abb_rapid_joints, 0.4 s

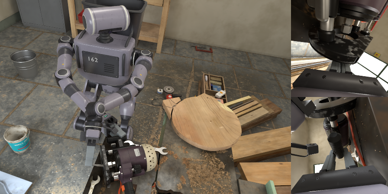R joints 82 -17 -91 39 -106 -6 99, 617 254 60, 55 84 1, 1 0 -100, 29. L joints 90 2 -63 31 -146 59 141, 778 167 74, 81 13 -58, 53 28 80, 6. Torso joints 206. Camera 1212 387 830, -75 -7 -65, -17 98 10
T_ROB_R: MoveAbsJ [81.9,-16.8,-91.0,38.7,-105.6,-5.7,99.3], vmax, fine, tool0;
T_ROB_R: g_MoveTo 28.7;
T_ROB_L: MoveAbsJ [90.0,2.4,-63.2,30.7,-146.2,58.7,141.2], vmax, fine, tool0;
T_ROB_L: g_MoveTo 5.7;
Set_torso [206.4];

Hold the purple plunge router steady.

T_ROB_R: MoveAbsJ [82.1,-16.9,-91.3,38.6,-105.7,-5.4,99.5], vmax, fine, tool0;
T_ROB_R: g_MoveTo 0.0;
T_ROB_L: MoveAbsJ [90.5,-0.6,-66.6,26.3,-150.8,58.5,145.1], vmax, fine, tool0;
T_ROB_L: g_MoveTo 0.0;
